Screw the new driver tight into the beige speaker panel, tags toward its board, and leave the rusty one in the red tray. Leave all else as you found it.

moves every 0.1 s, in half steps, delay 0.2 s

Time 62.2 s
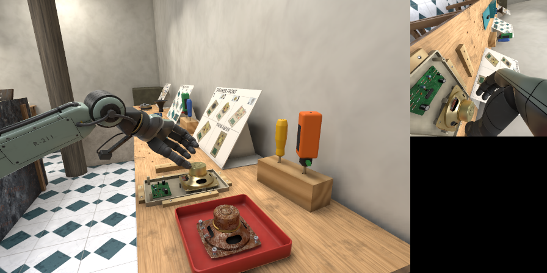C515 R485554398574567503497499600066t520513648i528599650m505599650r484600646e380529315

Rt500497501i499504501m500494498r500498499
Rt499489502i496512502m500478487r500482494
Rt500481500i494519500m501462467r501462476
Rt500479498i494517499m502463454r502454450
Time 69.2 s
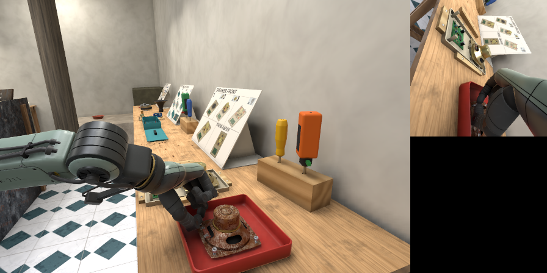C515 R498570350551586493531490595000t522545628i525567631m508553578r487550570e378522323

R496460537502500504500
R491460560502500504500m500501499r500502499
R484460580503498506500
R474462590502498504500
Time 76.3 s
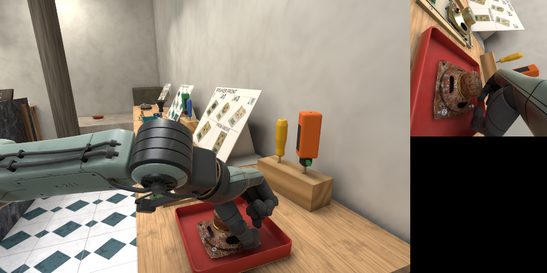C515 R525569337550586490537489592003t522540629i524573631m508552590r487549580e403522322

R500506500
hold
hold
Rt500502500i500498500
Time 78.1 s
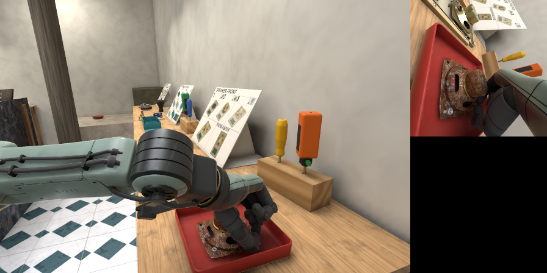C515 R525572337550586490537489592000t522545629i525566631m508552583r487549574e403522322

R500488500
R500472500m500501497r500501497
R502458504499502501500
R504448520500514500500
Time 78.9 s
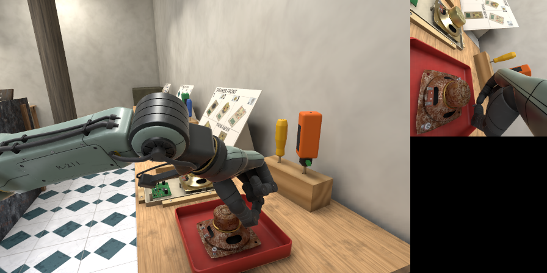C515 R525560340548586485546490588000t522545629i525566631m508553577r487551568e402522323

R497478565500534500500
R496482567501534499500
R493484570501534499500
R491488573500534500500
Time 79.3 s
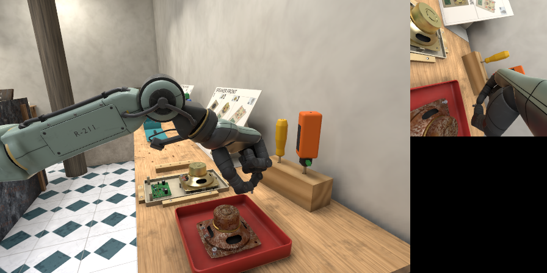C515 R525554353542586472568490573000t522545629i525566631m508554576r487551567e401522325

R488492576500534500500
R485496576500534500500
R484498574500536500500
R481502574501536501500
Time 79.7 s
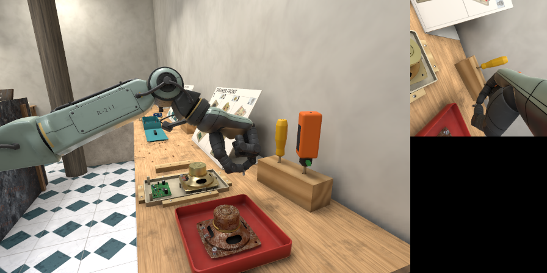C515 R522551371533586461586490550000t522545629i525566631m508554576r487551567e407521333

R479504576501536501500
R476508573500536500500
R473512571500534500500
R471514568500534500500
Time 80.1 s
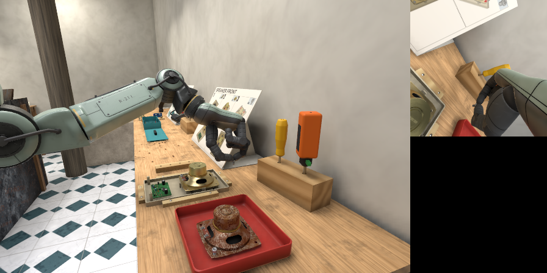C515 R518551385522587455596490527000t522545629i525566631m508554576r487551567e413519343

R469518564501536501500
R466524558501536501500
R464528551500536500500
R462536541499534501500
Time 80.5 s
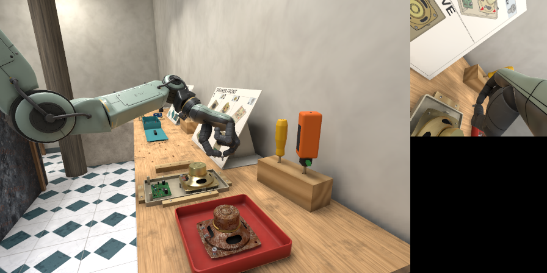C515 R511555400510587451599489500000t522545629i525566631m508554576r487551567e420512358

R463542531499532501500
R473540518499524501500
R485532508501512501500
R493520502501504501500
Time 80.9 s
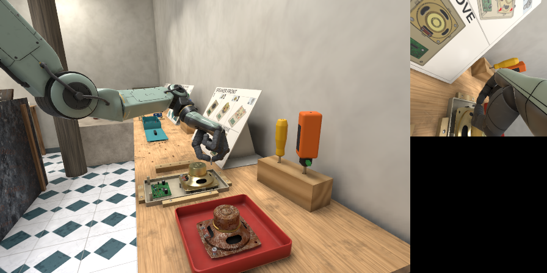C515 R502563409497586449596489474000t522545629i525566631m508554576r487551567e425504372

hold
hold
R497504500501502501500
R497510500
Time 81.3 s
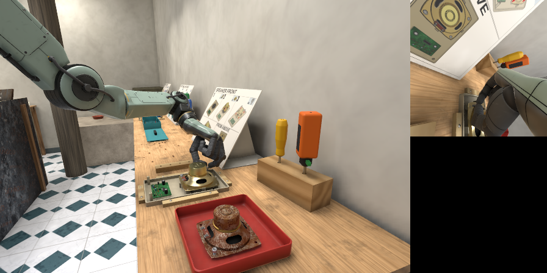C515 R499567410493586449594489469000t522545629i525566631m508554576r487551567e426501376

R500510500501500501500
R500508500
hold
hold
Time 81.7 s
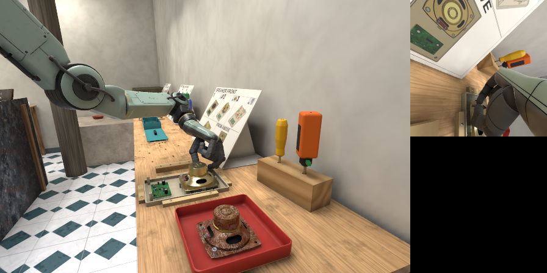C515 R499569410492586450594490468000t522545629i525566631m508554576r487551567e427501376

hold
Rt500504498i500497499
Rt499500500i500499500
Rt500499500i500501500
R500500500
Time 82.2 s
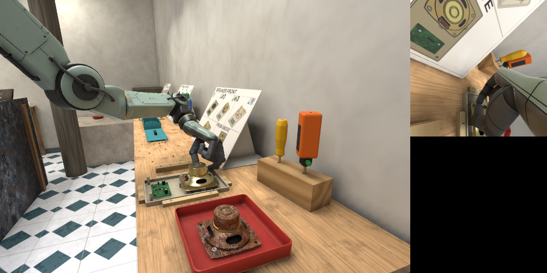C515 R499570410492586450594490468000t522545629i525566631m508554576r487551567e427501376

Rt501498500i500502500
Rt500495500i499506500m500499506r500498505
Rm500498509r500498506
Rt500498500m500498509r500499506
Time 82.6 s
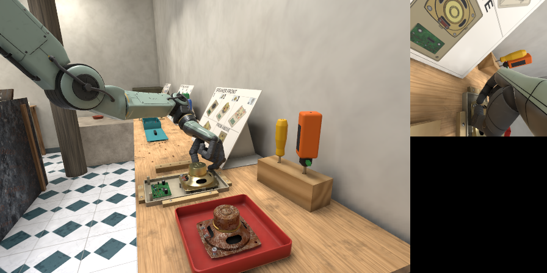C515 R499570410492586450594490468000t522543629i525567631m508554576r487551567e427501376

Rm500499507r500499507
Rr500499506
Rm500500503r500499505
hold
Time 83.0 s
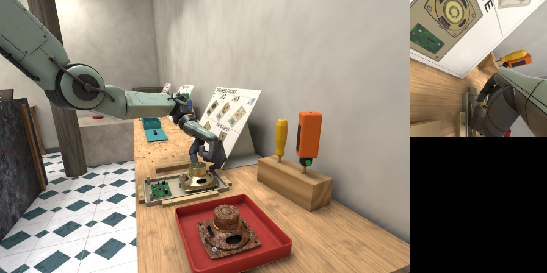C515 R499570410492586450594490468003t522540629i524572631m508552587r487549576e427501376

hold
R500488500
R500474497
R501456493503500497500
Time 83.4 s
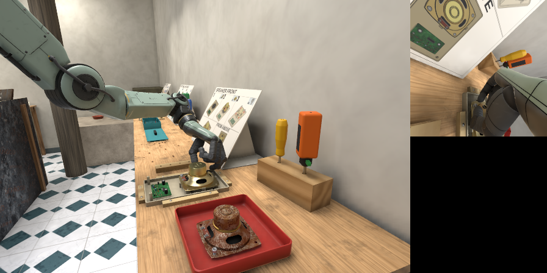C515 R499569410492586450594490468003t522540629i524572631m508552589r487548579e427501376

R502444483506500497500
R501444466506498500500
R502450448506498500500
R503458435506500497500
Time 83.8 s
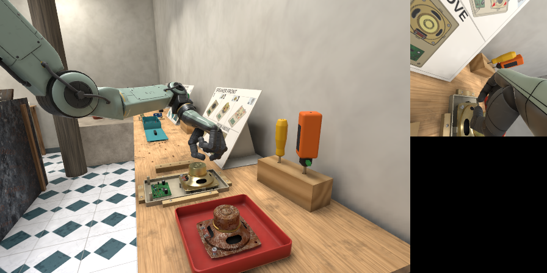C515 R499558407494588453595490469003t522540629i524572631m508552589r487548579e423506369

R503466419504500498500
R503474405503500500500
R504482398501500499500
R502492397
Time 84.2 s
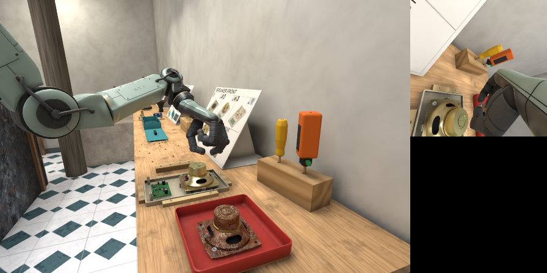C515 R500550393495590457595491469003t522540629i524572631m508552589r487548579e420512359

R502498397
R501504398
R503508399496502502500
R503514399494504500500
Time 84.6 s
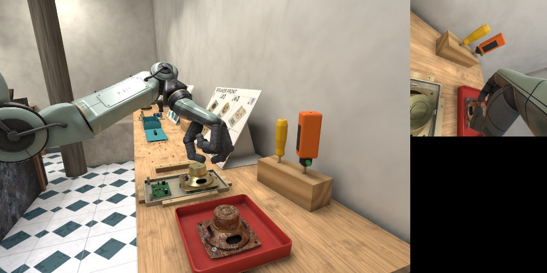C515 R501549367496591458595490469003t522540629i524572631m508552589r487548579e411519341

R503518402494504500500
R504524404493504502500
R504532406493506502500
R503542414492506500500
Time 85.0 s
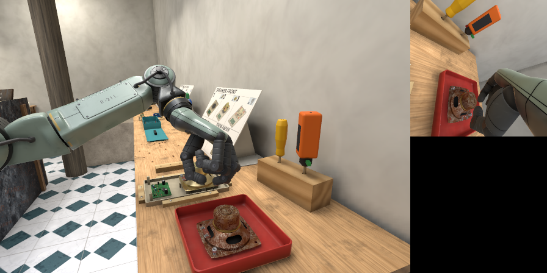C515 R501552348493590456594491467003t522540629i524572631m508552589r487548579e406521334

R504554430492506500500
R503554452493506502500
R503544476
R501528493
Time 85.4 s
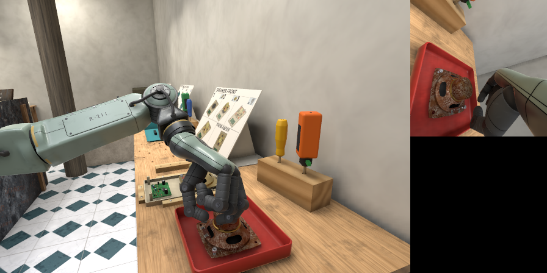C515 R502563329489587452592491462003t522540629i524572631m508552589r487548579e401522328

R500512500
hold
hold
R503508500499500499500
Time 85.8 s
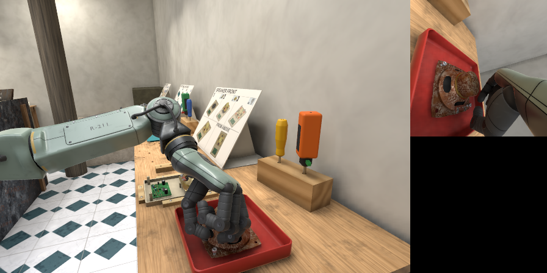C515 R502567328489586451592490462003t522540629i524572631m508552589r487548579e401522328

R504516501
R503518500
R501516501
R500514500
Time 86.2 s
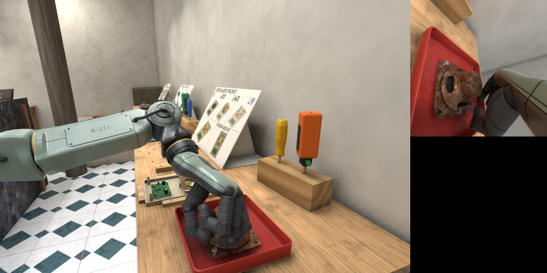C515 R503570328489586450592490462003t522540629i524572631m508552589r487548579e401522328

R500510500
R500506500
hold
hold
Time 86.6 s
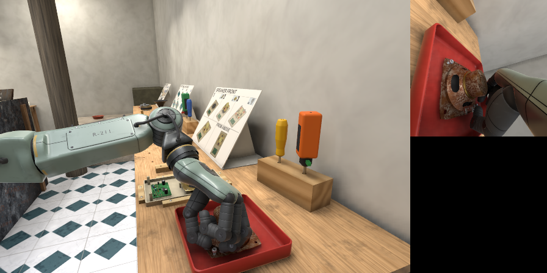C515 R503572328489586450592490462003t522540629i524572631m508552589r487548579e401522328

Rt500502500i500498500
Rt500505500i501494500
hold
Rt500504500i501494500
Rt500504500i501495500
Rt500500499i500498499
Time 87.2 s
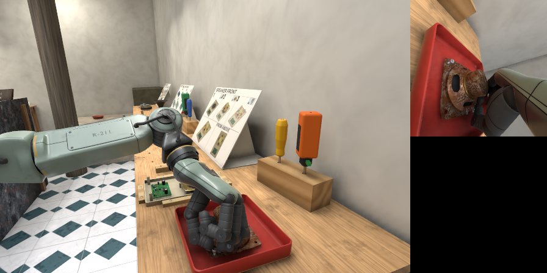C515 R503572328490586450592490462000t522545629i525567631m508552589r487548579e401522328

Rt501503497i501497497m500501498r500500498
Rm500500497r500500496
Rt501505498i501495498m500500496
Rt500506498m500500496r500500496
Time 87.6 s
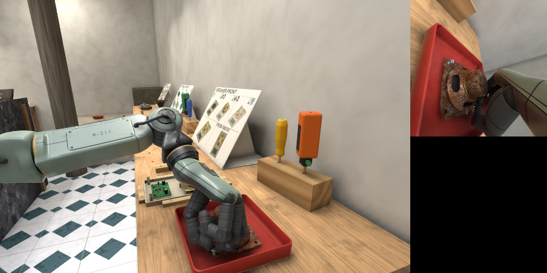C515 R503572328489586450592490462000t522544629i525566631m508553587r487548577e401522328

Rt501506497m500500496r500500497
Rt501507497i501494497m500500496r500500497
Rm500500496r500501497
R500500500
